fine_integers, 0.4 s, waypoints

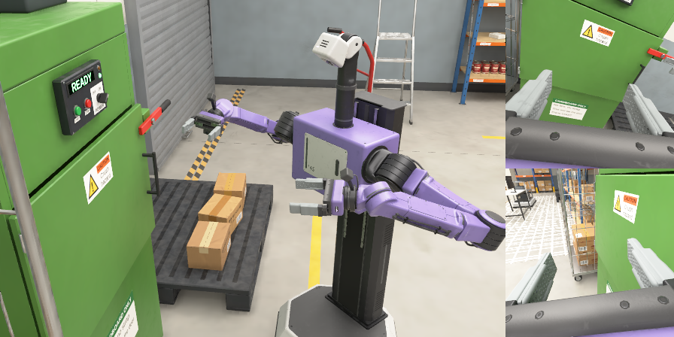R 392 -376 1063, 86 51 -7, 52 -84 16, 94. L 431 203 1077, 64 -77 -7, -75 -64 16, 94. Camera 1190 1035 1710, -53 -72 -44, -80 60 -1
39221,-37617,106271,-19970,-7322,-19487,9400,43102,20322,107679,17838,-6700,15426,9400

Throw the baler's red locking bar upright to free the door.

39981,-39136,107073,-21100,-7285,-18791,9400,43102,20322,107679,17838,-6700,15426,9400
